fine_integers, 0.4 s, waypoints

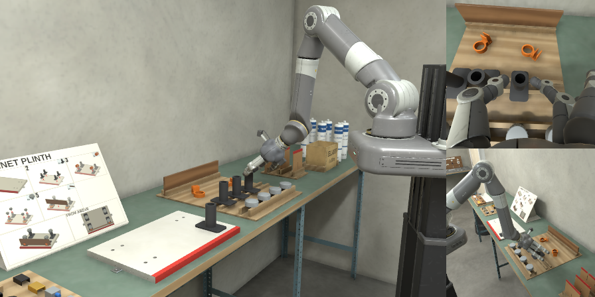R 496 -383 103, 65 -30 -70, -42 -91 0, 42, tips 0 -35 176, 30 124 157, 0 30 178, -30 125 157. Base. Camera 364 1284 535, 15 -97 -20, -99 -15 1
49610,-38253,10285,26886,-5997,11267,4212,0,-3537,17628,3034,12446,15695,0,3005,17842,-3034,12462,15667,0,0,0

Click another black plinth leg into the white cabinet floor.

50125,-38430,8293,26759,-6059,11279,1568,0,-1774,17193,3034,12096,15995,0,667,17057,-3034,12162,15917,3,0,0
